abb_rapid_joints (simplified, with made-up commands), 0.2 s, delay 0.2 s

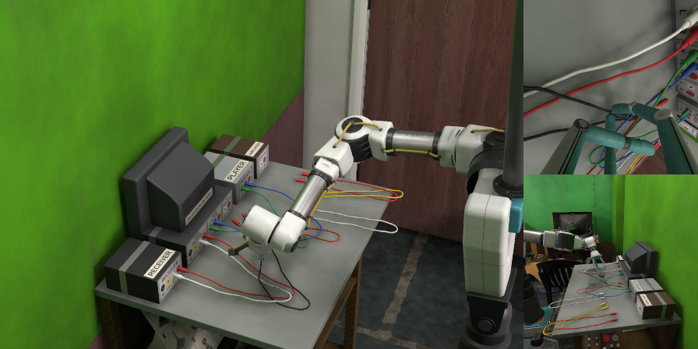R joints 87 10 -106 91 63 -107 151, 628 -69 21, 24 -57 -79, 31 -73 61, 34, tips 0 53 154, 8 4 200, -8 4 200. Torso joints 292. Base. Camera -83 1517 1454, 34 -76 -56, -92 -40 -1
MoveAbsJ [86.9,9.7,-105.5,91.5,63.3,-107.1,150.9], v10, fine, tool0;
g_MoveTo 34.4;
Set_thumb [0.0,53.4,154.1];
Set_index [7.7,3.8,199.8];
Set_middle [-8.0,3.7,199.8];
Set_torso [292.0];
Set_base [0.0,0.0,0.0];

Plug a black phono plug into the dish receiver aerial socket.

MoveAbsJ [95.2,5.6,-110.2,93.4,67.1,-100.9,144.2], v200, fine, tool0;
g_MoveTo 30.5;
Set_index [-5.2,2.9,195.5];
Set_middle [4.9,2.8,195.6];
Set_torso [292.9];
Set_base [0.2,0.0,0.0];
